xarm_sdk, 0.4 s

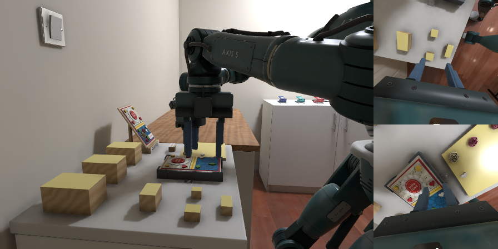R 503 -62 62, 0 0 -100, -43 -90 0, 34. L 449 213 138, 0 0 -100, -100 1 0, 50. Base. Camera 426 710 291, 11 -97 -19, -99 -12 0
right.set_servo_cartesian([502.5, -61.5, 62.1, 180.0, -0.1, -25.7])
right.set_gripper_position(260)
left.set_servo_cartesian([448.9, 213.4, 137.6, -179.8, 0.0, -90.7])
left.set_gripper_position(385)
base.move(0.0, 0.0, 0.0)

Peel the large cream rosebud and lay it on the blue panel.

right.set_servo_cartesian([516.5, -105.1, 57.3, 179.8, -0.1, 5.7])
left.set_servo_cartesian([449.0, 213.4, 137.5, -179.8, 0.0, -90.7])
base.move(-0.2, 0.0, 0.0)
